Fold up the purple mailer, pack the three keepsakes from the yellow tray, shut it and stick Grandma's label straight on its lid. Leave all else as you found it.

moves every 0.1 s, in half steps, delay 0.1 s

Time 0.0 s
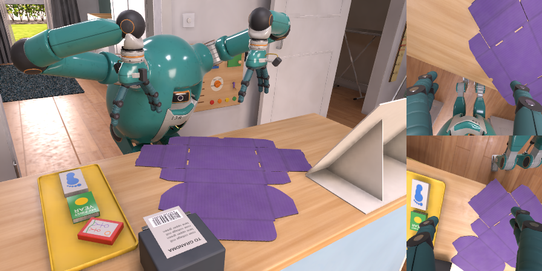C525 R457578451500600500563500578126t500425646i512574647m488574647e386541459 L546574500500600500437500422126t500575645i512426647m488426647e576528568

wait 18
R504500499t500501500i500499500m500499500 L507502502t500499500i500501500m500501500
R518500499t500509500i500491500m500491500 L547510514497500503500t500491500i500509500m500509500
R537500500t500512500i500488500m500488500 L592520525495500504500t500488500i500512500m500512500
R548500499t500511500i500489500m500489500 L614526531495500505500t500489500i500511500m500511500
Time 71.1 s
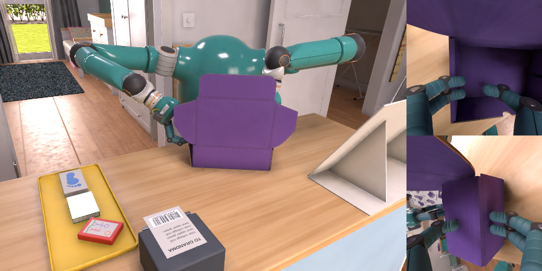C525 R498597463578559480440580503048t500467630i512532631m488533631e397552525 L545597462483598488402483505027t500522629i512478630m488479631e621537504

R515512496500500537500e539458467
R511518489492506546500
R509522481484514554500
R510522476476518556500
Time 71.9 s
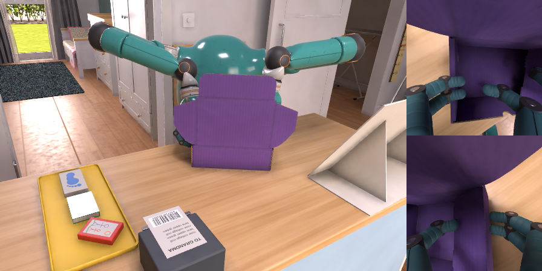C525 R501605456517586452402521504048t500466630i512532631m488532630e421534507 L545597462483598488402483505027t500522629i512478630m488479631e621537504

R502508491493502512500
Rt500501501 Lm500486509
hold
hold
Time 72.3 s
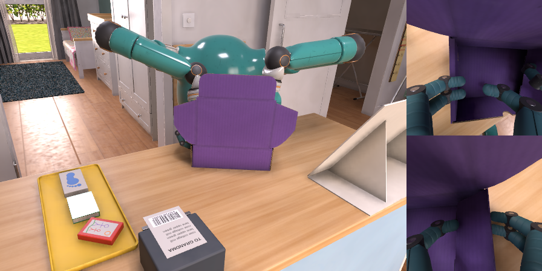C525 R501606455508584447401512504048t500467630i512532631m488532631e428533503 L545597462483598488402483505026t500522629i512478630m488479631e621537504

R498506492497500503500t500499501i500496500
R497510488491502505500i500495500
R496512486489502507500t500499500i500495500
R494510487489500507500t500506498i500497499m500495499
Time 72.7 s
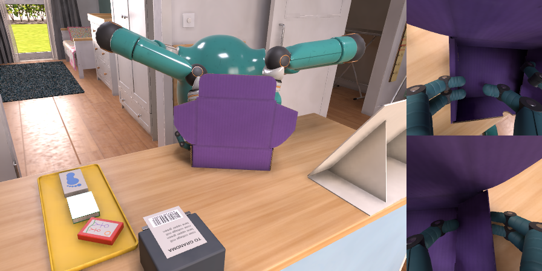C525 R500606454506582443401510505047t500466631i512529631m488532631e429533503 L545597462482598488402483505026t500522629i512478630m488479631e621537504

R494510487488500508500t500513495i500493497m500490497
R492510488488502508500t500518493i500490495m500487495e511498495
R492510492489502507500t500513495i500491496
R493508496489500507500t500511496i500489497m500490497
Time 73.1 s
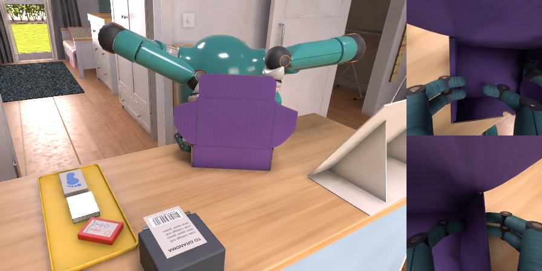C525 R499608452501577436400505505027t500478626i512522628m488522627e431534501 L545597462482598488402483505026t500522629i512478630m488479631e621537504

R493508498494500508500t500507499i500491499m500492499
R491510496500500506500t500508498i500492499m500492499
R491510496501500504500t500510497i500491498m500492499
R491512496t500511496i500491498m500492499
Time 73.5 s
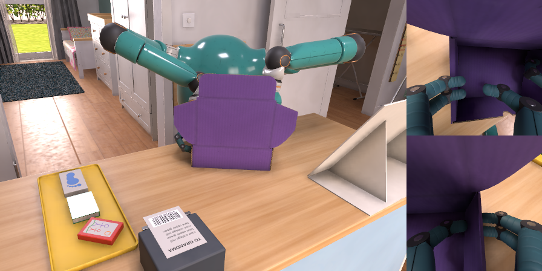C525 R497608452498574433400501504019t500481627i512517627m488517627e432534501 L545597462482598488402483505026t500522629i512478630m488480631e621537504

R493512496t500512496i500491498m500492499
R495512495t500512495i500491498m500492499
R496514495t500512495i500491498
R498516494t500512494i500491497m500492497 Lm500485509
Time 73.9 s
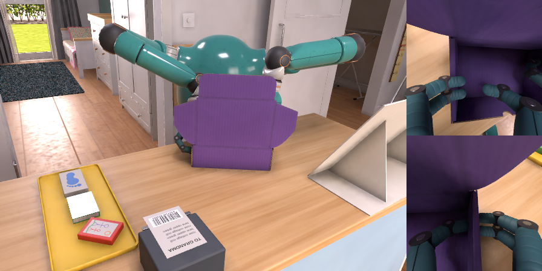C525 R497609452498574433400500504012t500484627i512513628m488513627e432534501 L545597462482598488402483505026t500522629i512478630m488479631e621537504

R498518494t500512494i500491497m500492497
R500518494i500490497m500491497
R501518496t500511495
R501518496
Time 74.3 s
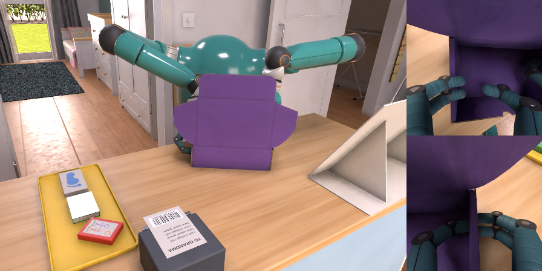C525 R496610452497574433400500505007t500488626i512511628m488512627e432535501 L545597462482598488402483505027t500522629i512478630m488479631e621537504

R503520495
R503520495
R503520495
R503522495t500508497i500490496m500491497
Rt500509495i500491496m500492497 Lm500486508
R503524497
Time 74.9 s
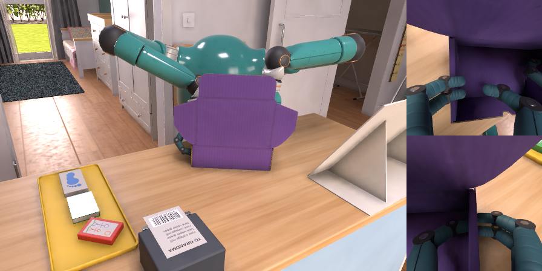C525 R496610452497574433400500505005t500489626i512511628m488511627e432536500 L545597462482598488402483505027t500522629i512478630m488479631e621537504

L504538499
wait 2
R503526497t500506497i500492497m500493498
R503528497t500505498i500494498m500495499
R503532497t500504499i500495499
R503532497t500503499m500496499
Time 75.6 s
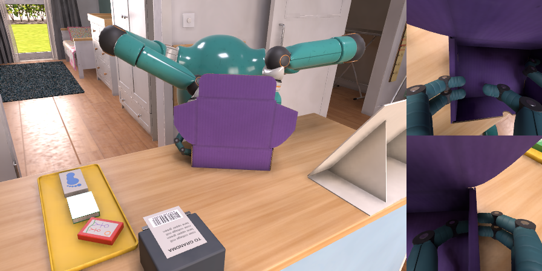C525 R496611452497574433400500505005t500489626i512511628m488511628e432536500 L545597462482598488402483506027t500522629i512478630m488479631e621537504

R501534496t500502500i500496499m500497499
R501534496m500497499
Rt500501500
Ri500496499
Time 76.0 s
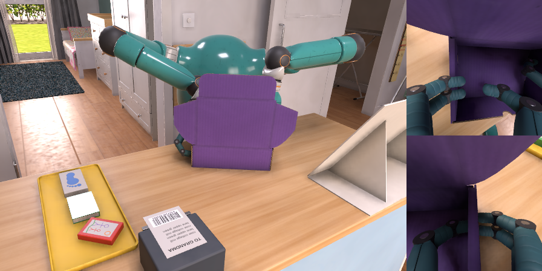C525 R496612452497576435400501505005t500489626i512512629m488512628e432536500 L545597462482598488402483506027t500522629i512478630m488479631e621537504

hold
Rt500501500m500497500
R500526494i500497499m500498500
R500518494t500501500i500499500m500499500
R500508494t500499500i500501500m500500499
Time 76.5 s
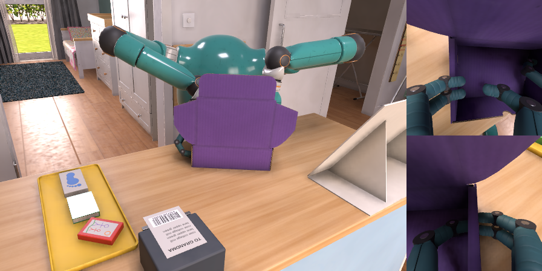C525 R496612452497576436400501505006t500489626i512512629m488512629e432536500 L545597462482598488402483506027t500522629i512478630m488479631e621537504

R500498494t500498500i500502500m500502500
R501486496498500501500t500496500i500503500m500503500
R501456510519500501500t500496500i500504500m500504500e487482514
R501426527544500501500t500492501i500506500m500506500e482466524
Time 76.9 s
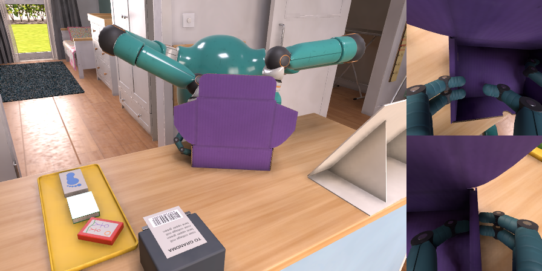C525 R496610453497577437400500505011t500486627i512515629m488515629e432535501 L545597462482598488402483505027t500522629i512478630m488479631e621537504

R512420536561500496500t500493502i500505501m500505501e493462521
R528430540567498488500i500504501m500504501e510474508
R544458532558496476500t500497502 Lm500487507
R548488518539496467500
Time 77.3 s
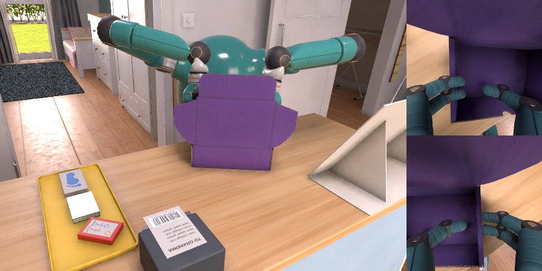C525 R500594462504597475400505505024t500479628i512520630m488520630e430529504 L545597462482598488402483505027t500522629i512478630m488479631e621537504

R533514506520498474500
R512528499
R503530497
R501528498 Lm500487508
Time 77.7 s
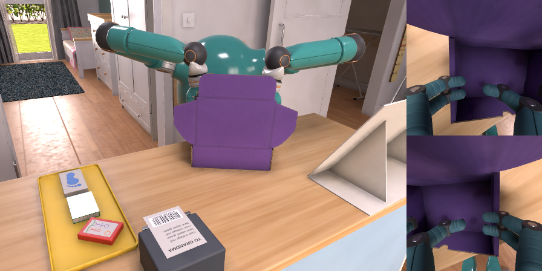C525 R506597464518597487402519505025t500478630i512521630m488520629e429533503 L545597462482598488402483505027t500522629i512478630m488479630e621537504

R501530498m500502502
R501534498
Rm500503505
Ri500501501m500504506
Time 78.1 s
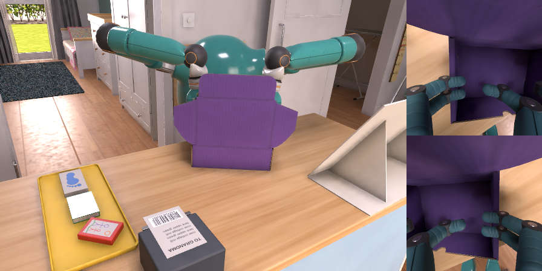C525 R506598464517598486402518505025t500478630i512520630m488518627e429534502 L545597462482598488402483505027t500522629i512478630m488479630e621537504

R501530498i500502501m500505507
Rm500505508
Ri500502501m500506508
Ri500502501m500506508
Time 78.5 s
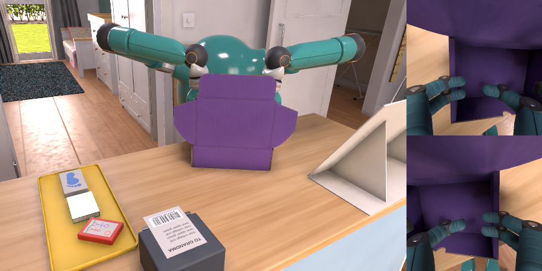C525 R506598464516598487402517505025t500478630i512521630m488519628e430534502 L545597462482598488402483505027t500522629i512478630m488479630e621537504

Ri500501501m500507508 L504536499
R501516498 L504520499
R503496497i500499500m500508508 L503500497
R501478498501500496500 L503482497m500488507
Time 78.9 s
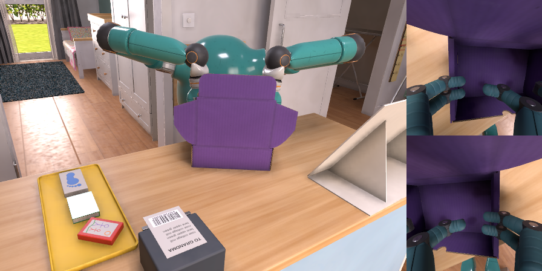C525 R506597464516598487402517505026t500478630i512522631m488520632e430534502 L545596462482598489402483505027t500522629i512478630m488477633e621537504

R497464497499500496500e495480512 L508468498499498502500m500490505e508482512
R478462504487502514500m500500499 L526464503486498487500
R453470511473502536500m500496495 L548472510470498467500m500508494
R457484510475502532500m500496495 L541484507475498469500m500511493
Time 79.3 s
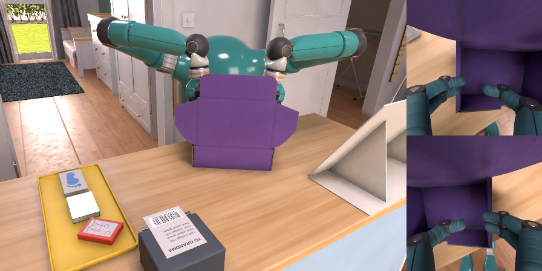C525 R503590464509598482401510505028t500478630i512521631m488525636e430530504 L549590462489598482401490505032t500522629i512478630m488467639e622533506

R482494503m500497496 L519494501m500510493
hold
L499502498500500500500
R501500502501500502500
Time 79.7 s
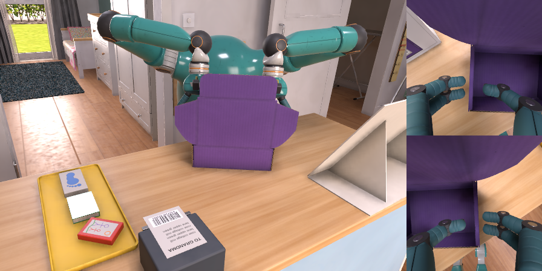C525 R498589464499597474400501505026t500478630i512521631m488521631e430525506 L553589462498597474400500505027t500522629i512478630m488478631e622530508

hold
hold
L501502502
hold
L501500502
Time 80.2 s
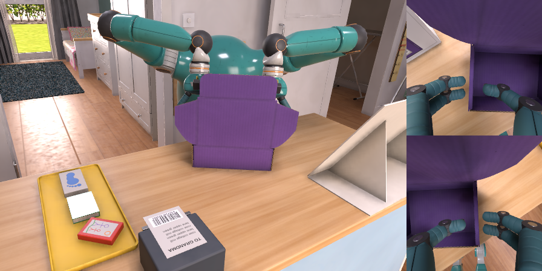C525 R498589465499597474400500505026t500478630i512521631m488521631e430525506 L553589462498597474400500505027t500522629i512478630m488478631e622530508

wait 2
Lt500501502i500499501m500499501
Lt500509509i500491509m500491509
Lt500528517i500472516m500472516
Lt500544515i500457515m500457515
Lt500542507i500462508m500462507
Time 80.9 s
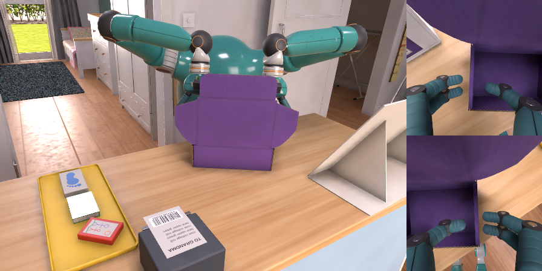C525 R498589465499597474400500505026t500478630i512521631m488521631e430525506 L553589463498597474400500505047t500532639i512468640m488468640e623530508

hold
Lt500512498i500488498m500488498
hold
hold
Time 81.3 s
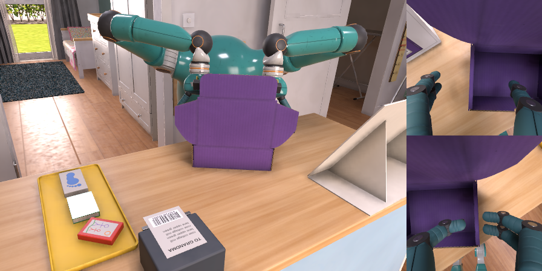C525 R498589465499597474400500505026t500478630i512521631m488521631e430525506 L553589463498597474400500505126t500573646i512430648m488430647e623530508

Rt500499501i500501501m500501501 Lm500498500
Rt500491509i500510509m500510509
Rt500475516i500528516m500528516
Rt500458515i500543515m500543515
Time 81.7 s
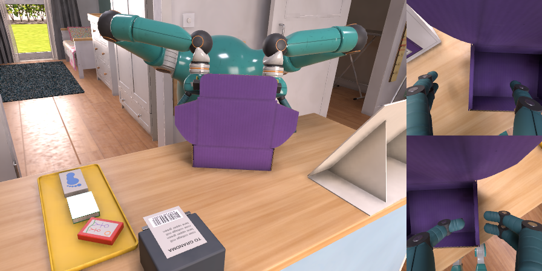C525 R498589465499597474400500505037t500473635i512526637m488527636e430525506 L553589463498597474400500505126t500575646i512427647m488426647e623530508

Rt500461508i500538507m500538507
Rm500523501
Rt500486498i500513498m500513498
Rt500493498
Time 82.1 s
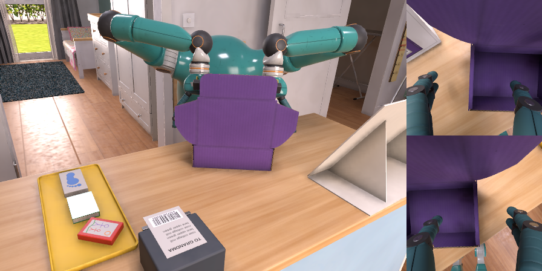C525 R498589465499597474400500505121t500430647i512568648m488569648e430525506 L553589463498597474400500505126t500575646i512427647m488426647e623530508

hold
hold
R470502504504494501500t500507500i500493500m500493500 L552490515499506502500t500493500i500507500m500507500
R438500507508486500500t500512500i500488500m500488500 L604478530498512507500t500488500i500512500m500512500
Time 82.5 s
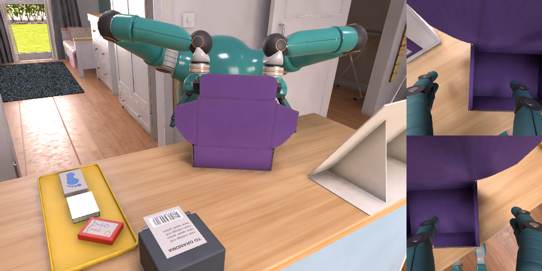C525 R498589465499597475400500504126t500425645i512574647m488573647e430525506 L554588463498597474400500506126t500575646i512427647m488426647e622530508

R428498509508484500500t500512500i500489500m500489500 L624474537496514509500i500512500e609518605
R426500510509484502500t500509499i500490499m500490499 L624474537498516509500t500491499i500511499m500510499e598520614
R426502510509486502500t500507500i500489500m500489500 L621474533498516509500t500493500i500511500m500510500
R425500508509486502500t500505500i500489500m500489500 L621476533498514509500t500494500i500512500m500511500
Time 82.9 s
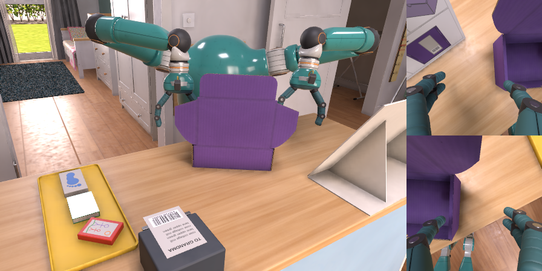C525 R482589467501598481400500493102t500440646i512559647m488559647e418528513 L581583470489595473402493517103t500561646i512442647m488440647e644534528

R426500510511484501500t500505500i500488500m500488500 L624476535500514508500t500494500i500512500m500512500
R428500509511484501500t500506500i500490500m500495500 L624476535500514508500t500493500i500512500m500511500
R428498509509486504500t500507500i500495500m500495500e462508537 L624476535498514507500t500493500i500512500m500511500
R430500509509486504500t500508500i500497500m500496500e465506539 L619476532498514507500t500492500i500512500m500512500
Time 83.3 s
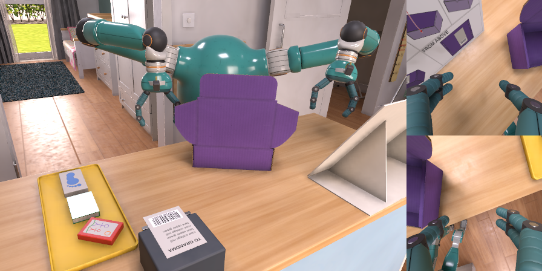C525 R466589470503599488402500481083t500446646i512546647m488548647e407532521 L608577477479594473405487527081t500553646i512456647m488454647e657541552

R438500507507488502500t500498500m500498500e472508533 L605478529498512507500t500491500i500512500m500512500
R450500505506490500500t500502500i500494500m500495500 L583484523499510504500t500491500i500505500m500512500
R472500504504494501500t500503500i500499500m500499500 L545492513501506502500t500491500i500505500m500505500
Rt500506500 L513498503t500491500i500504500m500505500
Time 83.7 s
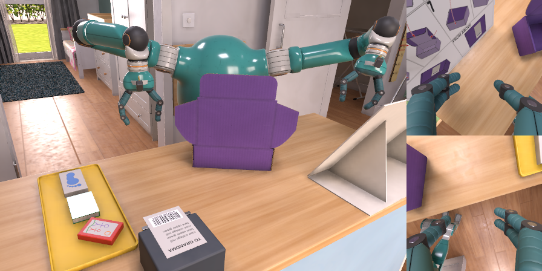C525 R454589472503600494404501473077t500449646i512543647m488544647e401534528 L628573483472592474408482535059t500543646i512467647m488467647e659545566

Ri500499500m500498500 Lt500488500
Rt500507500i500495500m500495500 Lt500498499m500505499
Rt500500499i500499500m500499500 L500500500t500497500m500501500
Rt500500499i500502500m500502500 Lt500497500i500502500m500502500
